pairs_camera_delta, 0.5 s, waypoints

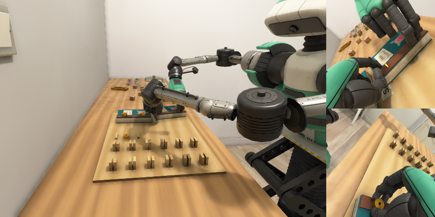R 76 -1 887, -3 97 25, 11 25 -96, 11, tips 14 34 124, 23 59 125, 5 61 125, -10 43 56, -22 42 51. L -30 44 823, -4 83 56, 3 56 -83, 0, tips 33 -78 95, 28 -110 122, 5 -40 64, -10 -37 58, -22 -38 54. Base. Camera 330, 3 -95 -32

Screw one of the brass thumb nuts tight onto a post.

R: position x=-1 y=+0 z=+0 rotation rx=-0.2 ry=+5.2 rz=+1.8 grip=-10 thumb thumb_x=+8 thumb_y=+38 thumb_z=-21 index index_x=-3 index_y=-19 index_z=-9 middle middle_x=+0 middle_y=-20 middle_z=-10 ring ring_x=+0 ring_y=+0 ring_z=+0 little little_x=+0 little_y=+0 little_z=+0 | L: position x=-1 y=+7 z=+1 rotation rx=-1.6 ry=+0.1 rz=+0.1 thumb thumb_x=+1 thumb_y=+0 thumb_z=+0 index index_x=-1 index_y=+12 index_z=+4 middle middle_x=+0 middle_y=+0 middle_z=+0 ring ring_x=+0 ring_y=+0 ring_z=+0 little little_x=+0 little_y=+0 little_z=+0 | base forward=+0 left=+1 turn_left=+0.0
